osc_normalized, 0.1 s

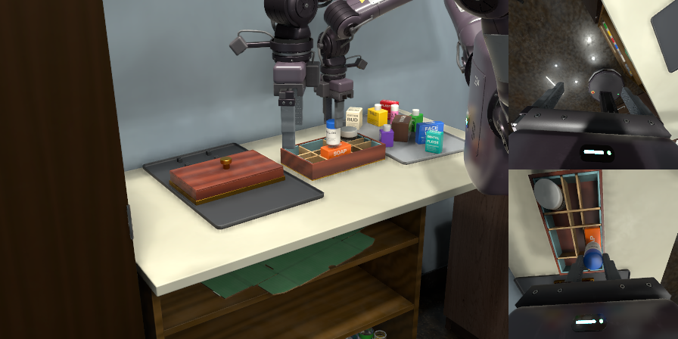R 427 -383 141, -1 0 -100, -66 75 0, 35. L 464 227 330, 0 0 -100, 0 -100 0, 110. Base. Camera 345 1234 682, 17 -91 -39, -99 -17 -4

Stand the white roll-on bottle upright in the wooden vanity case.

[0.074, 0.066, -0.006, 0.000, 0.000, 0.000, 0.38, 0.001, 0.003, 0.000, 0.000, 0.000, 0.000, -1.00, 0.000, 0.000, 0.000]
